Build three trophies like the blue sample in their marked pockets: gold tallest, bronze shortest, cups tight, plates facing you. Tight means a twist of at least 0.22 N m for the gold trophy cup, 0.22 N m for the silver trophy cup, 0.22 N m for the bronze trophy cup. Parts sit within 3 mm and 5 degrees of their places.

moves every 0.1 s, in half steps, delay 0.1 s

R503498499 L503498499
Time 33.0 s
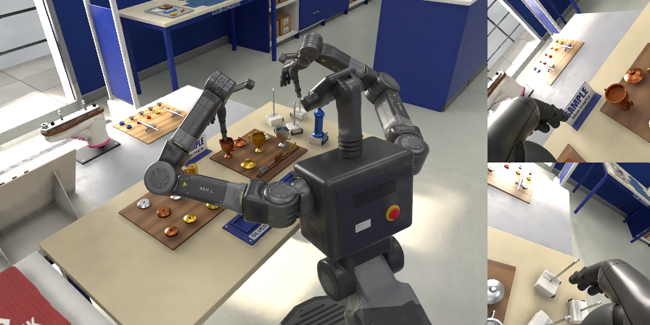C534 R535669618500600500456500590096t515488623i521606624m504606625r487607622l472604602e614661591 L469667547500600500544500410096t515512623i521394624m504394625r487393622l472396602e436669483

Le498488488
Le497472472
Le497462462
Le498458458
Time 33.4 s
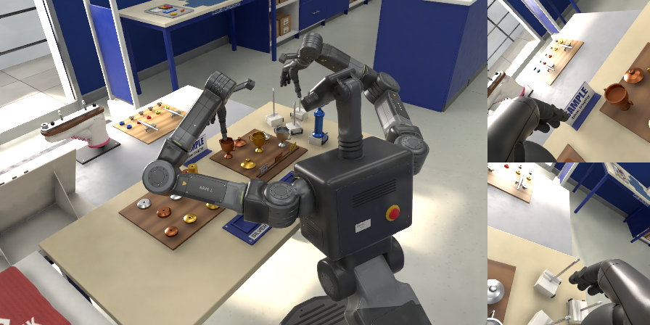C534 R535669618500600500456500590096t515488623i521606624m504606625r487607622l472604602e614661591 L469667547500600499545499410096t515512623i521394624m504394625r487393622l472396602e435666481

Le499460461
Re497502501 Le503462462
Le505460463
Le506462466
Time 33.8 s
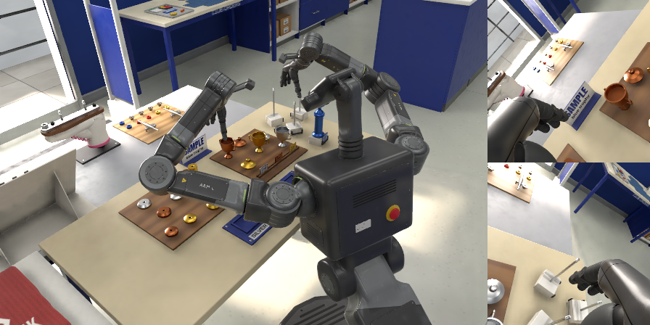C534 R535669618500600500456500590096t515488623i521606624m504606625r487607622l472604602e614661591 L469667547500600499545499410096t515512623i521394624m504394625r487393622l472396602e435658473

Le508464471
Le510464472
Le512464472
Le512466472
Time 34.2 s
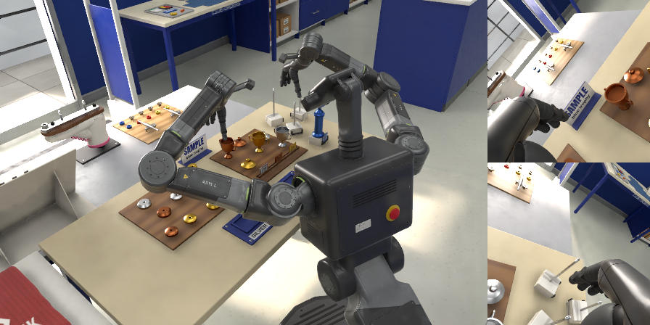C534 R535669618500600500456500590096t515488623i521606624m504606625r487607622l472604602e614661591 L469667547500600499545499410096t515512623i521394624m504394625r487393622l472396602e437650466

Le511470479
hold
hold
hold
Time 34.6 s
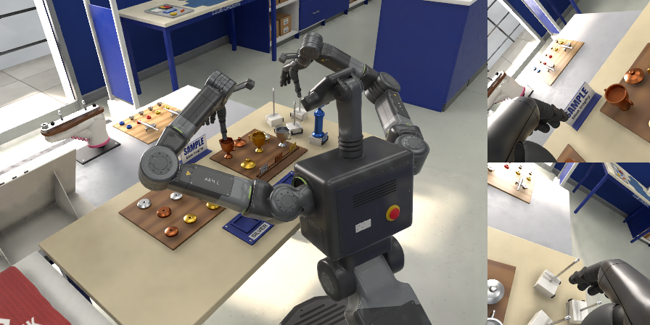C534 R535669618500600500456500590096t515488623i521606624m504606625r487607622l472604602e614661591 L469667547500600500545500410096t515512623i521394624m504394625r487393622l472396602e439644461

hold
hold
hold
R500498496498500504500
R493500495497500507500
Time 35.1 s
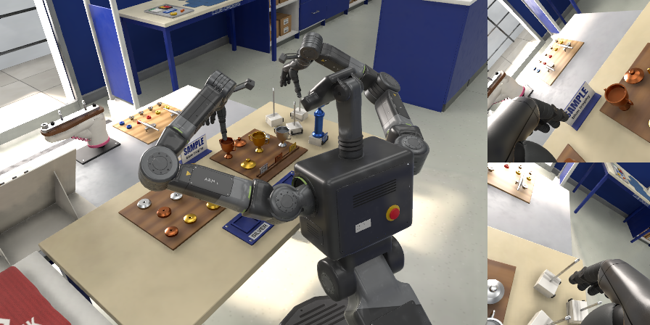C534 R535669618500600500456500590096t515488623i521606624m504606625r487607622l472604602e614661591 L469667547500600500545500410096t515512623i521394624m504394625r487393622l472396602e439644462

R488502493495500511500e502502501
R481504488492500514500e509498499
R478504484488500519500e509496499
R474502480484500522500e513500499
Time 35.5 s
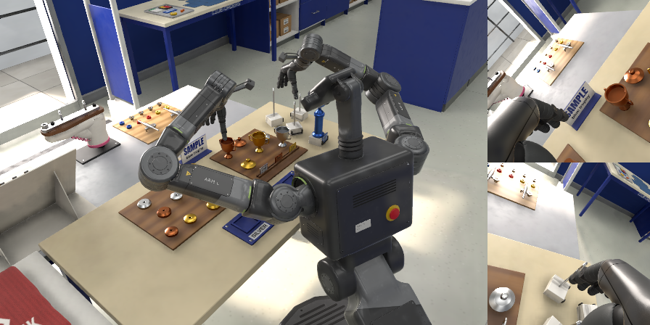C534 R531670616492600495456501590096t515488623i521606624m504606625r487607622l472604602e615661591 L469667547500600500545500410096t515512623i521394624m504394625r487393622l472396602e439644462

R471502477482502527500e515502500
R466502472476504531500e515502500
R461500468470504535500e515504500
R460494466465506537500e518500499
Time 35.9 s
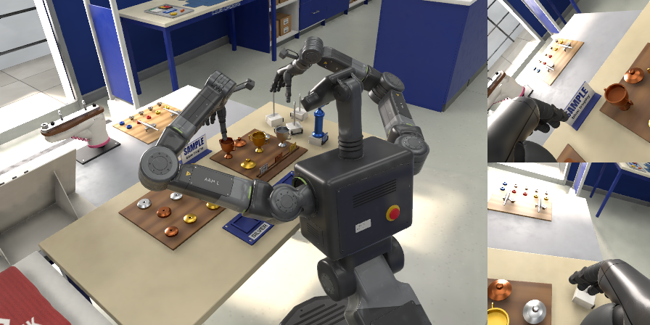C534 R524670611472594481456506590096t515488623i521606624m504606625r487607622l472604602e617661591 L469667547500600500545500410096t515512623i521394624m504394625r487393622l472396602e439644462

R462492462459508539500e520504500
R463484460453512543500e524506499
R463478458446514544500e527504498
R466468462437516545500e525502498
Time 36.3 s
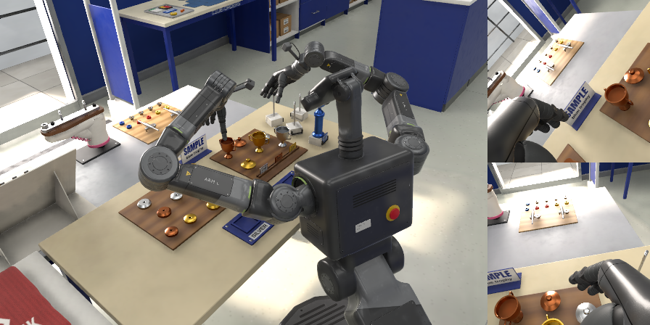C534 R514668602445572458459521589096t515488623i521606624m504606625r487607622l472604602e622662591 L469667547500600500545500410096t515512623i521394624m504394625r487393622l472396602e439644462

R472460469430518546500e528502497
R479452478423522548500e532506496
R487446490417524547500e532508496
R493442506409526546500e530506496
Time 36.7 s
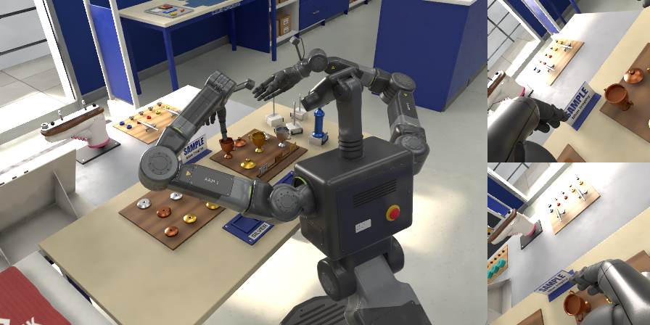C534 R507658596422523442459550576096t515488623i521606624m504606625r487607622l472604602e627662590 L469667547500600500545500410096t515512623i521394624m504394625r487393622l472396602e439644462

R503440523402528547500e533506494
R514442543397532547500e534502493
R526450566393534548500e534506493
R538456584392534549500e532504492
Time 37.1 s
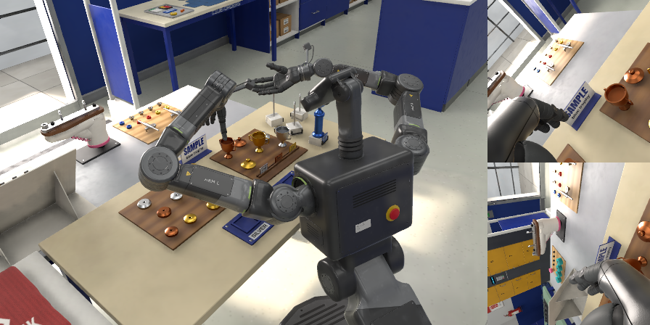C534 R507643603414460467449577539096t515488623i521606624m504606625r487607622l472604602e634663589 L469667547500600500545500410096t515512623i521394624m504394625r487393622l472396602e439644462

R552470598388536552500e532506492
R562470605388536554500e531496489
R567470598391534556500e524484489
R569462588396534555500e522466485
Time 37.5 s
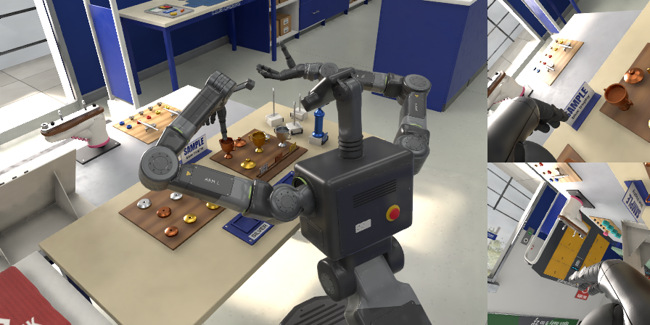C534 R519635625436430531426567496096t515488623i521606624m504606625r487607622l472604602e640663587 L469667547500600500545500410096t515512623i521394624m504394625r487393622l472396602e439644462

R564464569407530554500e513456486
R559460549420528549500
R558472538424528546500
R559486530425528542500e507450479
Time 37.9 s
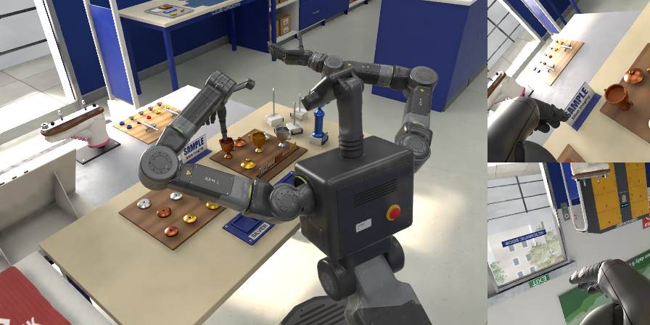C534 R533629641472451583405526483096t515488623i521606624m504606625r487607622l472604602e644654584 L469667547500600500545500410096t515512623i521394624m504394625r487393622l472396602e439644461

R561500524428530541500e508450477
R570510519431534538500e510456476
R582520516435538535500e515464476
R600530516436544532500e521474476
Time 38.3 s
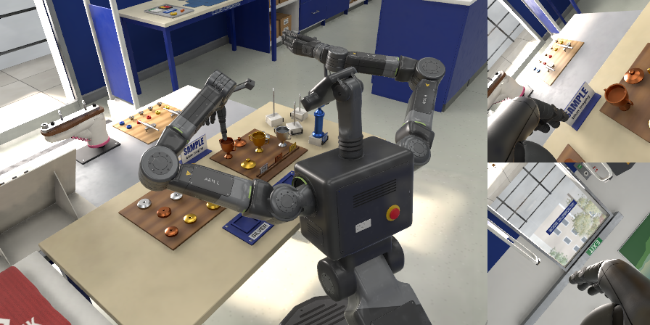C534 R548632647502495600400492502096t515488623i521606624m504606625r487607622l472604602e646645579 L469667547500600500545500410096t515512623i521394624m504394625r487393622l472396602e439644462

R618540520437548530500e529486478
R632552517437550525500e535496478
R638560509439548522500e540504478
R634564496440546518500e541512481
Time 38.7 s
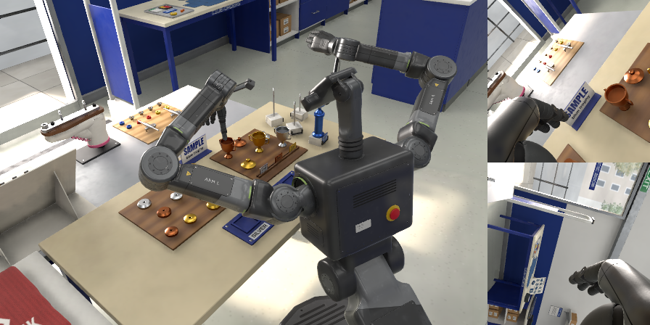C534 R574644650531541586411482541096t515488623i521606624m504606625r487607622l472604602e652642574 L469667547500600500545500410096t515512623i521394624m504394625r487393622l472396602e439644462

R624562484441542516500e538514482
R610558471441536516500
R595548462444530519500
R577534457451526523500
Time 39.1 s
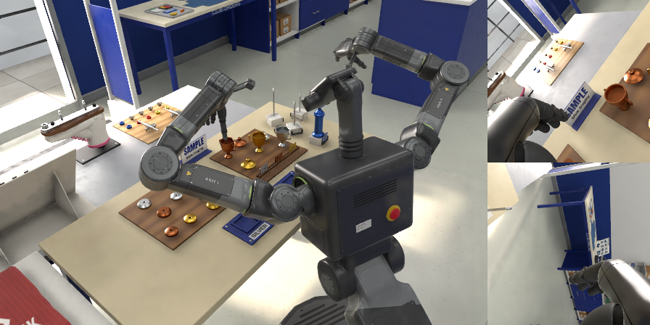C534 R599658645543575550428495569096t515488623i521606624m504606625r487607622l472604602e661645570 L469667547500600500545500410096t515512623i521394624m504394625r487393622l472396602e439644462

R560516456458526528500
R543500460463524530500
R530486465470522535500e517504486
R522474470475522537500
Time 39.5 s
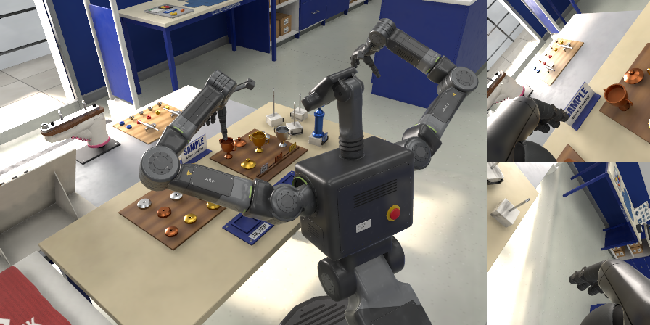C534 R610662636531593518441504581096t515488623i521606624m504606625r487607622l472604602e667649567 L469667547500600500545500410096t515512623i521394624m504394625r487393622l472396602e439644462

R515464476480522537500
R510464482486518533500
R506470487491514527500
R505476489492510518500
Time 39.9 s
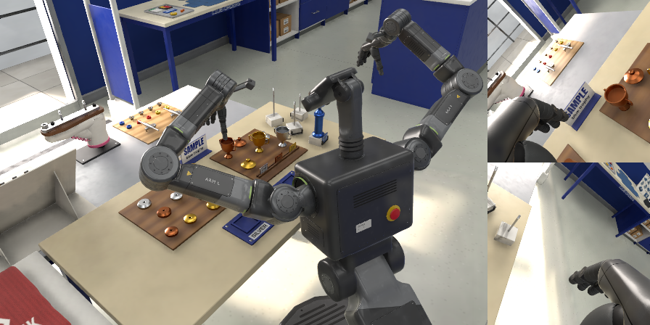C534 R612656631507600503452501588096t515488623i521606624m504606625r487607622l472604602e669650565 L469667547500600500545500410096t515512623i521394624m504394625r487393622l472396602e439644462

R503484493495506511500
R500490496498504506500
R499496497
hold
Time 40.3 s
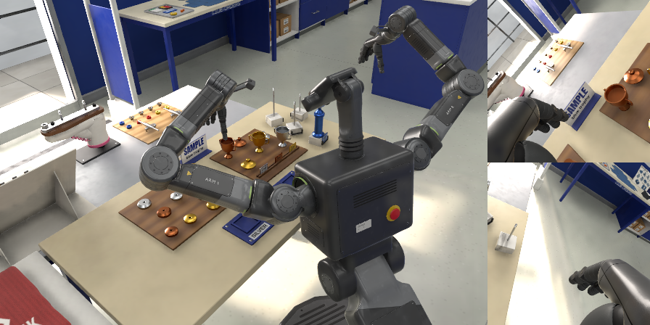C534 R612654630500600500456500590096t515488623i521606624m504606625r487607622l472604602e670650564 L469667547500600500545500410096t515512623i521394624m504394625r487393622l472396602e439644462

hold
hold
hold
R500496496
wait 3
R502494496 L499496497
R502484494502500501500e498500506 L500486496e498502506
R501470492e496496509 L502470494502500501500e495498511
R501458494e493484510 L502456494e496490514
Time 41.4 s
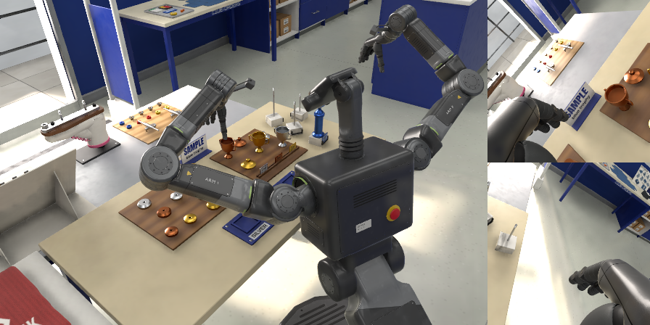C534 R613652629500600500456500590096t515488623i521606624m504606625r487607622l472604602e670650565 L469666547500600499545499410096t515512623i521394624m504394625r487393622l472396602e439645462

R502446494e489472511 L502448494502500501500e498482514
R502442496e487466510 L500446496e501476513
R499446497e489462506 L499446497e504468511
R498452499e490460502 L498450499e506466507
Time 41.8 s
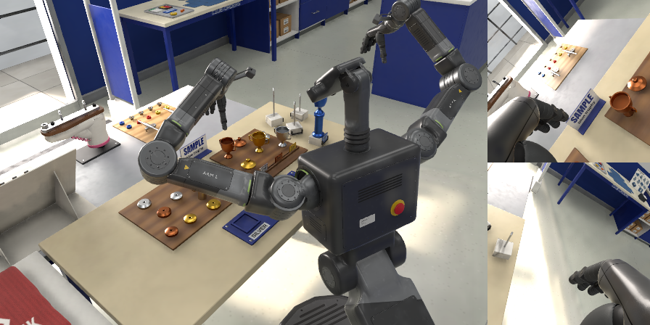C534 R613642628499600501456499590096t515488623i521606624m504606625r487607622l472604602e668645567 L470656546500600501544501410096t515512623i521394624m504394625r487393622l472396602e439641465

R498456499e494464499 L501458498e504470506
R499458497e496466500 L501460498e505470504
R499452497e494462499 L499454497e505466504
R501452498e491460501 L498452499e505466504
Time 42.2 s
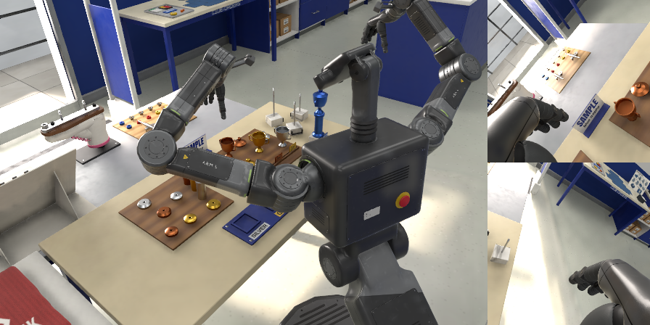C534 R613633629500600500456500590096t515488623i521606624m504606625r487607622l472604602e666637567 L470647546500600500544501410096t515512623i521394624m504394625r487393622l472396602e440634466

R498458499e493466501 L499458497e504470506
R498460499e493468501 L498462499e504472506
R498454499e489466504 L500456500500500500500e505470509
R498454499e487466505 L500456500e504470511
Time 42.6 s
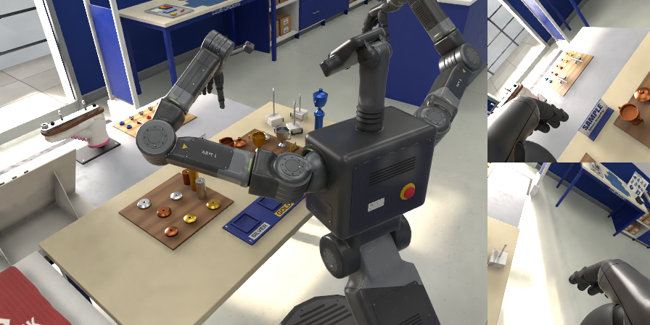C534 R613624629500600500456500590096t515488623i521606624m504606625r487607622l472604602e664629567 L469638546500600501544501410096t515512623i521394624m504394625r487393622l472396602e441628467

R498462499e489470506 L498460499e504474511
R500470500e492476503 L498470499e502482510
R500482500e491492507 L498484499498500499500e502498512
R500494500e488504508 Le498510514
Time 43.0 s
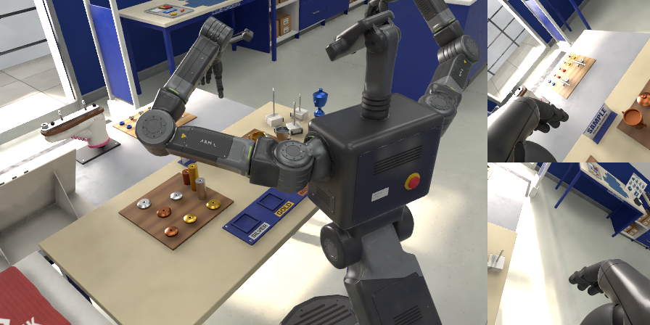C534 R613616629500600500456500590096t515488623i521606624m504606625r487607622l472604602e662623568 L469630547500600500544500410096t515512623i521394624m504394625r487393622l472396602e441623469

hold
hold
R500494496500500500500
hold
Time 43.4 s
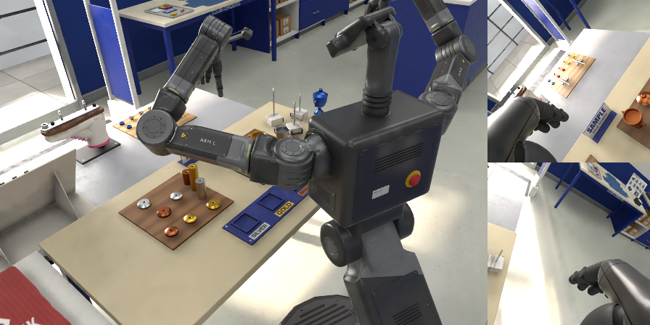C534 R613616630500600500456500590096t515488623i521606624m504606625r487607622l472604602e661624569 L469630547500600499544499410096t515512623i521394624m504394625r487393622l472396602e442624471

R492496492500498500500t500504501i500495501m500495500r500495500l500497502 L491502496502504501500t500495501i500505501m500505500r500505500l500503502
R480494487t500510501i500490501m500489500r500489500l500492504 L470514494502516501500t500490501i500510501m500511500r500511500l500508504
R458506476500496500500t500511501i500493501m500489500r500489500l500492504 L441528490500530500500t500489501i500512501m500512500r500512500l500509504
R436534462500494500500t500506500i500495500m500495500r500495500l500498501 L413542485500542500500t500488500i500511500m500512500r500512500l501508504
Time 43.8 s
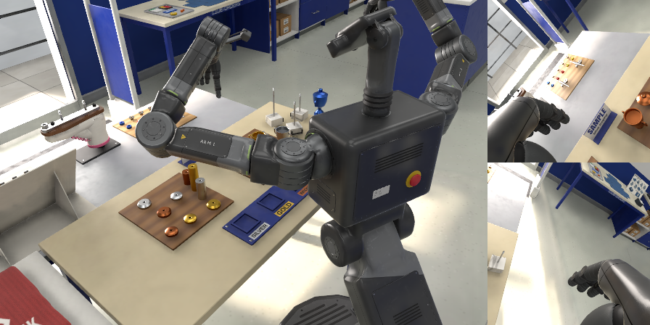C534 R611616629500600500455500589093t515492624i521600625m504601625r488601622l472601604e660623570 L467631547500600500540500408093t515507624i521400625m504399625r488399622l472399604e441626468

R418560452500492500500t500503500r500497500l500498501 L396552484501550498500t500491501i500504500m500502500r500506500
R414572448500492500500t500510501i500493501m500497500r500499500 L390556483501554498500t500499500m500501500r500501500l500504502
R414574448500492500500t500502500i500501500m500499500l501500500 L392556484502554501500t500497500i500501500m500501500r500502500l500503501
R415574450500492500500t500499500i500500499m500499500l501499500 L395554486502554501500t500482499i500509500m500506500
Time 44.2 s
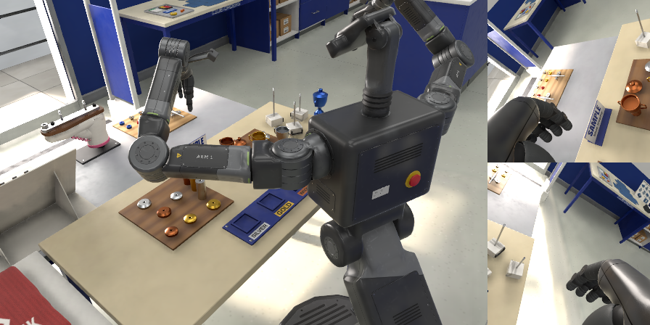C534 R596626620500600500451500587079t515501625i521594626m504595625r488595622l472596606e660629571 L447641544501600499508499400073t515496625i521409626m504407625r488409622l472407608e438634456

R415574450499490502500i500501499e483524510 L406548486502550501500t500500499i500501500m500501500r500501500
R415574450499490502500 L424538489502540501500t500503500i500499500m500502500r500501500
R416572451499492502500l500498501 L451524492501526503500t500509500i500497500
R419574450500492500500 L478510495501514503500m500501500
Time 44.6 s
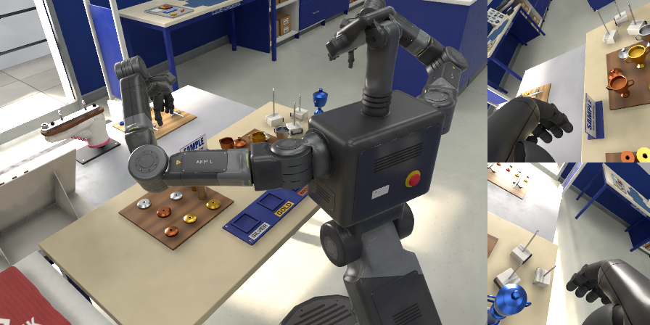C534 R577642610500600500445500584078t515501625i521594625m504594625r488595622l473595606e656635573 L427651542501600500474501404066t515492624i521412626m504410625r488410622l472409608e438638454

R427564456500492500500
R442552462500494500500l500501500
R463532475499496502500
R483516488
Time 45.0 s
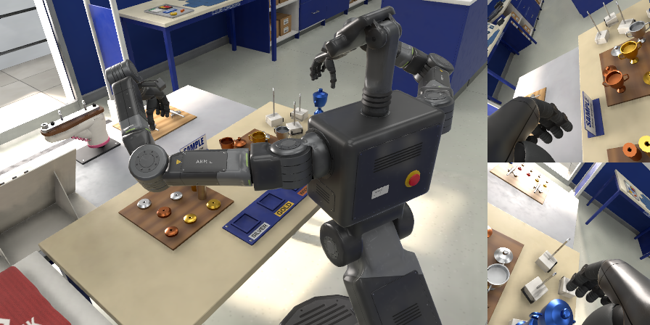C534 R562656602500600500441500581079t515500625i521594625m504594625r488595622l473594607e648640576 L424653542500600501468501405069t515495624i521411626m504411625r488411622l472409608e438639455

hold
hold
hold
L503498499
hold
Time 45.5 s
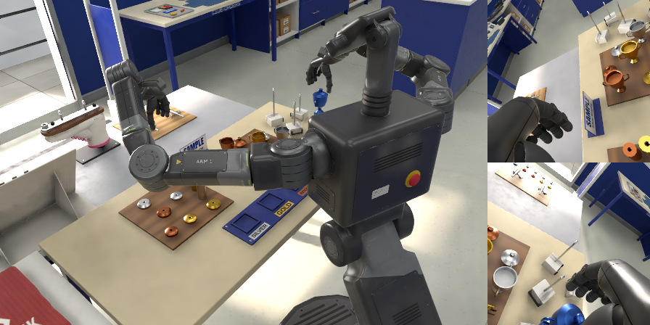C534 R559658600500600500441500580079t515500625i521594625m504594625r488595622l473595607e647642577 L424653542500600501468501405069t515495624i521411626m504411625r488411622l472409608e438639455

R504496500 L505496498
hold
R504498500
hold
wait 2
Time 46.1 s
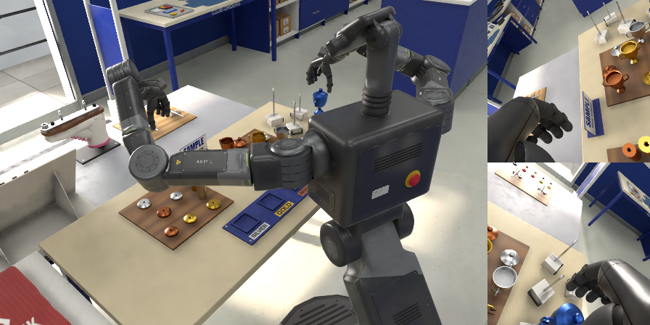C534 R560658600500600500441500580079t515500625i521594625m504594625r488595622l473595607e647642577 L424653541500600501468501405069t515495624i521411626m504411625r488411622l472409608e438639455

B500498504
B499493513
B498488524
B497482535
B497477544
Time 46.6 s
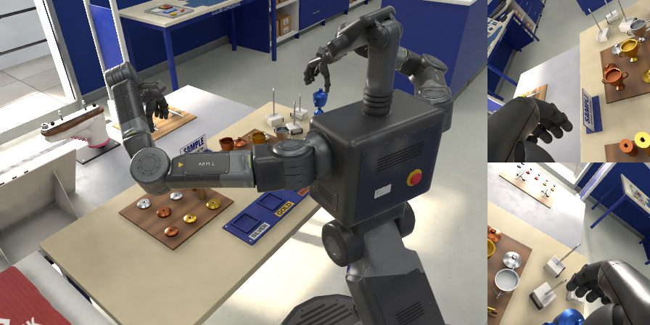C534 R557658601500600500438500578079t515500625i521594625m504594625r488595622l473595607e646642580 L424653537501600501471501404069t515495624i521411626m504411625r488411622l472409608e441639451

B497472553
B497469561
B497465568
B497462574
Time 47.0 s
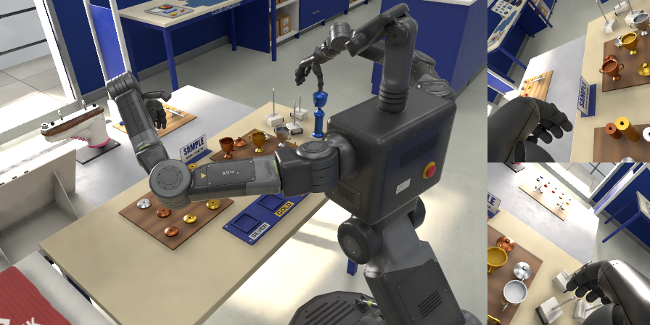C534 R549658601500600500427500568079t515500625i521594625m504594625r488595622l473595607e639642593 L427653519500600501485501401069t515495624i521411626m504411625r488411622l472409608e455639436

B496459579
B496458583
B496457583
B496456585
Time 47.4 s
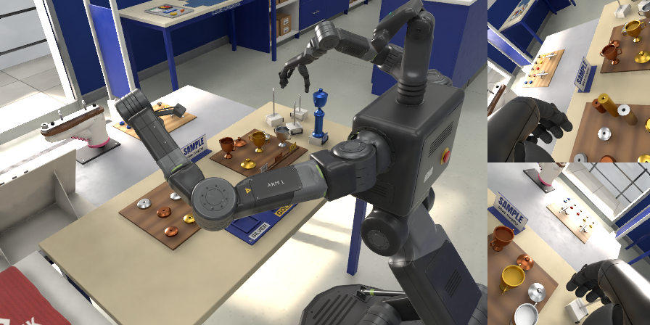C534 R536658599500600500414500550079t515500625i521594625m504594625r488595622l473595607e625642612 L435653492500600501508501400069t515495624i521411626m504411625r488411622l472409608e481639418

B496457583
B497458582
B497460578
B497462574
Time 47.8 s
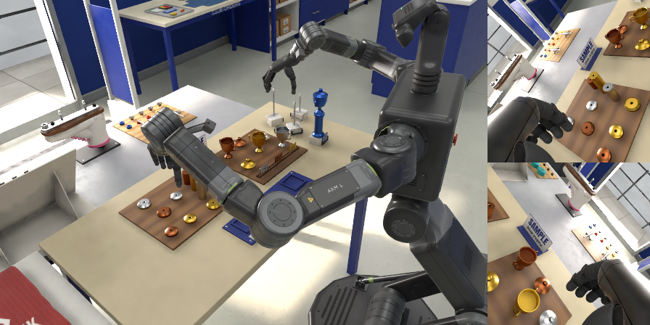C534 R522658594500600500404500528079t515500625i521594625m504594625r488595622l473595607e606642628 L450653466500600501531501405069t515495624i521411626m504411625r488411622l472409608e513639405

B496466567
B497469560
B497473552
B497478542
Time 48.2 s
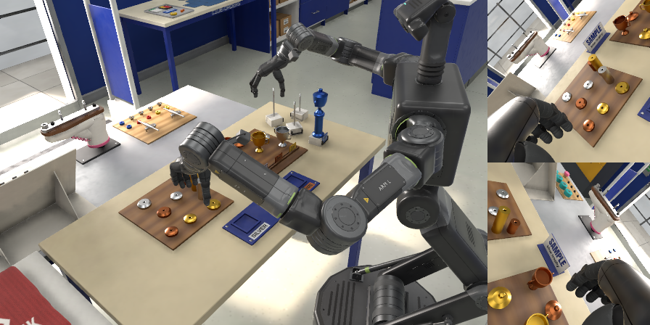C534 R512658588500600500400500509079t515500625i521594625m504594625r488595622l473595607e588642637 L467653448500600501550501413069t515495624i521411626m504411625r488411622l472409608e540639400

B498484532
B499489522
B499494512
hold
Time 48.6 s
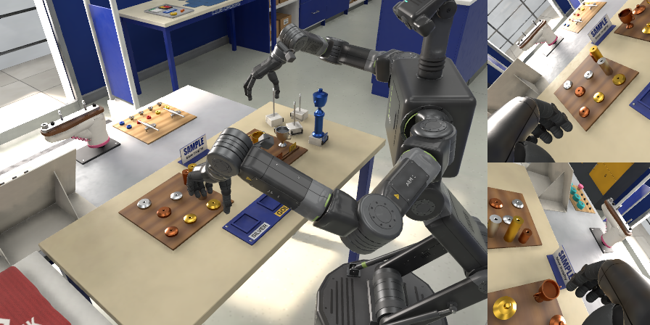C534 R508658584500600500400500499079t515500625i521594625m504594625r488595622l473595607e578642641 L476653440499600501558501418069t515495624i521411626m504411625r488411622l472409608e554639400

hold
hold
hold
hold
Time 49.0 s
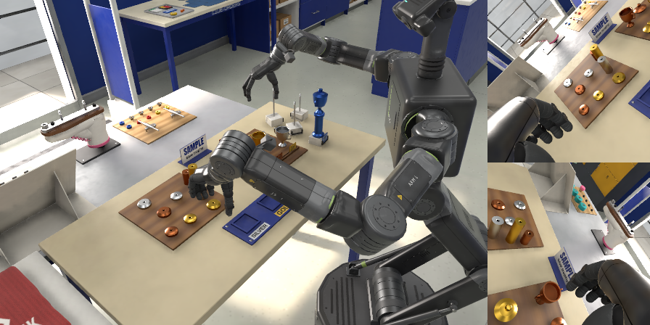C534 R507658583500600500400500498079t515500625i521594625m504594625r488595622l473595607e577642641 L477653439500600501559501419069t515495624i521411626m504411625r488411622l472409608e555639400

hold
Rt500499500i500501500
Rt500496500i501504501m500502500r500491500l500498501
Rt500492499i502508500m501506500r500469491l502477503
Rt500490499i502509500m502510500r502448464l506451490
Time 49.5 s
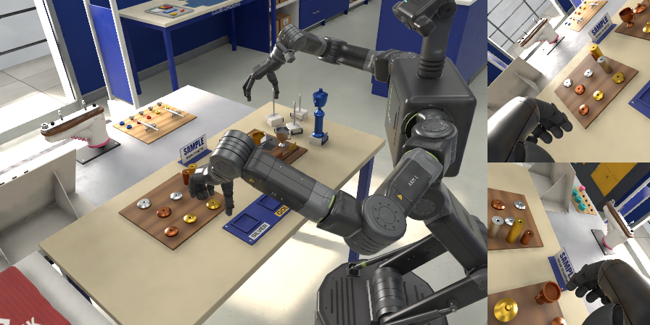C534 R507658584500600500400500498081t515499625i521595625m504595625r488593622l473595607e577642641 L477653439500600501559501419069t515495624i521411626m504411625r488411622l472409608e555639400

Rt500491499i502507499m502510500r503457449l507447463
Rr502479460l504470452
Rl501493467
Rl499502485
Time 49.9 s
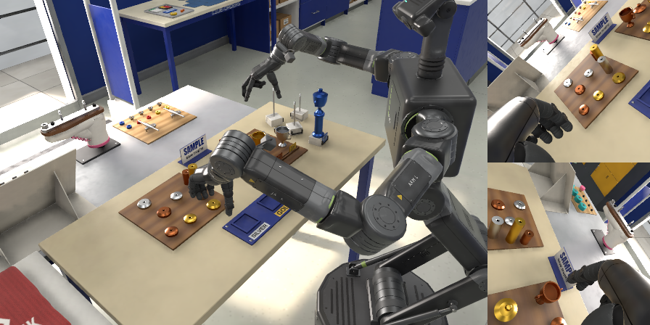C534 R507658584500600500400500498096t515489623i524605624m506606625r490540574l479537575e577642641 L477653439500600501559501419069t515495624i521411626m504411625r488411622l472409608e555639400

Rt500502501r500501495l500501496
R510504513498498499500t500511502i500495501m500494500l500501497
R519512532496496500500t500510502i500489501m500488500
R531524559491494501500i500494501m500489500
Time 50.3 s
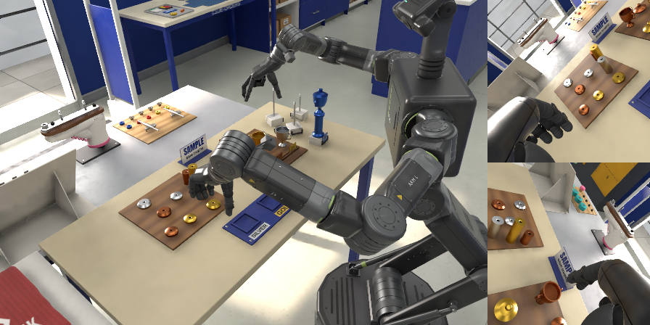C534 R508658584500600500400500498096t515491624i524604625m506605625r490540567l479539560e578642641 L477653439500600501559501419069t515495624i521411626m504411625r488411622l472409608e555639400

R541534583487492501500t500503500i500496500m500495500
R549540599483490499500t500502500m500499500
R552544603484488497500t500515501i499492501m500494500r500500498l501500498
R552544603484488497500t500499500i500500499m500499500r500499500l501500500
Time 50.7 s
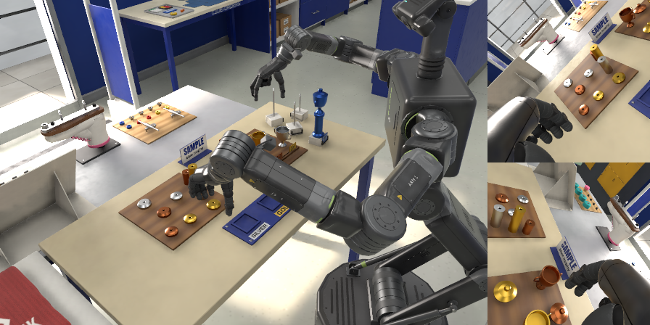C534 R515665599500600491400500492081t515499625i524596626m506595625r490540566l478539560e598645651 L477653439500600501559501419069t515495624i521411626m504411625r488411622l472409608e555639400

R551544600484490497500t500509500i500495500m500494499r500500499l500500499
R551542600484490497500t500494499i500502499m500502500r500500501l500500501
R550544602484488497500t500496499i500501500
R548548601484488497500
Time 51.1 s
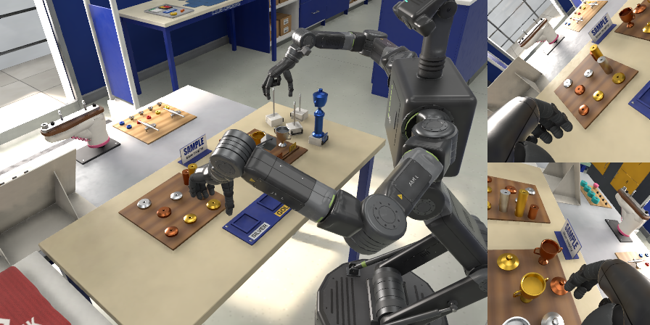C534 R526675619503598480401500484070t515506625i523592626m506590625r490540565l479539559e622641656 L477653439499600501559501419069t515495624i521411626m504411625r488411622l472409608e555639400

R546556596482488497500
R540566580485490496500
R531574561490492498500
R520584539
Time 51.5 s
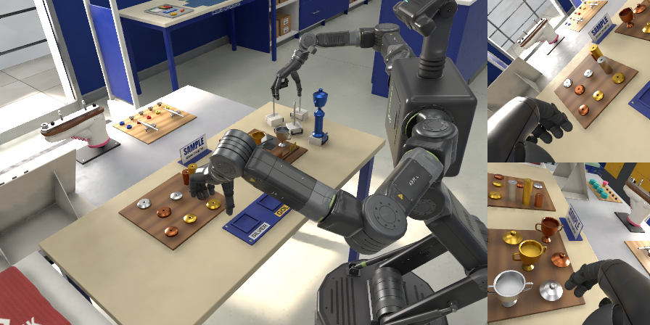C534 R535686639507595468403500476078t515500625i523594625m506593625r490540566l479539559e631637656 L477653439499600501559501419069t515495624i521411626m504411625r488411622l472409608e555639400

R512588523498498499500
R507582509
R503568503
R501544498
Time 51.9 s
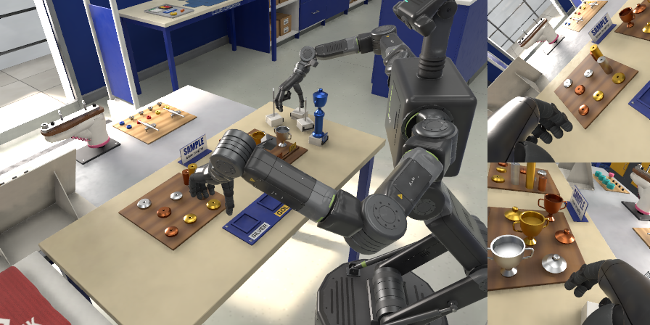C534 R538704645509594466403500474078t515500625i523594625m506593625r490540566l479539559e630640656 L477653439499600501559501419069t515495624i521411626m504411625r488411622l472409608e555639400

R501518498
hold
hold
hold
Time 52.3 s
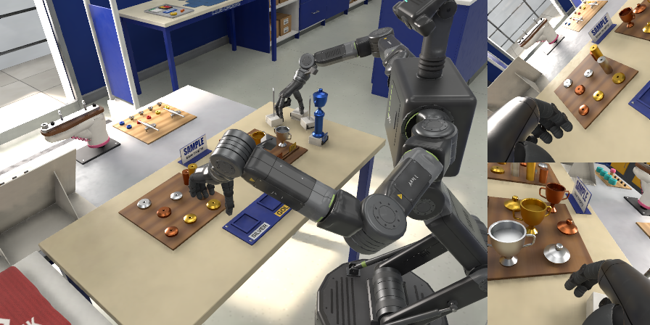C534 R539710645509594466403500474078t515500625i523594625m506593625r490540566l479539559e629641656 L477653439499600501559501419069t515495624i521411626m504411625r488411622l472409608e555639400

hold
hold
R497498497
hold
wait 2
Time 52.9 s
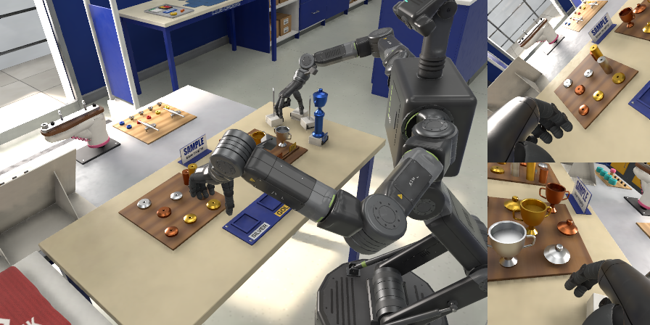C534 R538710644509594466403500474078t515500625i523594625m506593625r490540566l479539559e629642656 L477653439499600501559501419069t515495624i521411626m504411625r488411622l472409608e555639400

R503474499
R500448500
R499420502
R493408506
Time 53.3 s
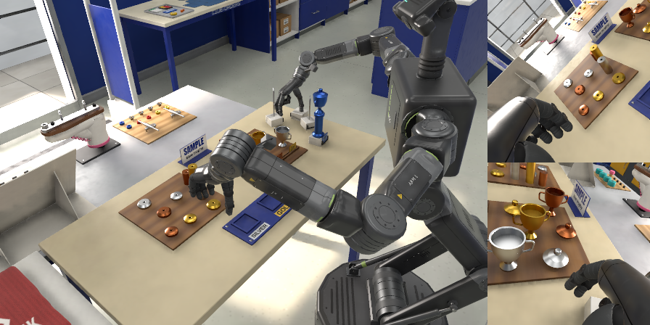C534 R538705644509594466403500474078t515500625i523594625m506593625r490540566l479539559e630640656 L477653439499600501559501419069t515495624i521411626m504411625r488411622l472409608e555639400

R475410522500494500500
R456428542500488500500e441528501
R438458558500484500500
R429486565500482500500
